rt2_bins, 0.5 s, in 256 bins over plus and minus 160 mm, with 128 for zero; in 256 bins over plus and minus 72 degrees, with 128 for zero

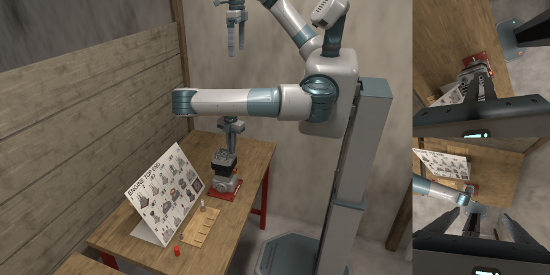R 438 -61 705, 0 0 -100, 0 -100 0, 128. L 435 42 238, 0 0 -100, -98 21 0, 13. Base. Camera 50 1110 977, 38 -78 -50, -91 -40 -6

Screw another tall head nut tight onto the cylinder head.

0 128 128 128 128 128 128 0 128 128 128 129 128 27 255 128 128 128
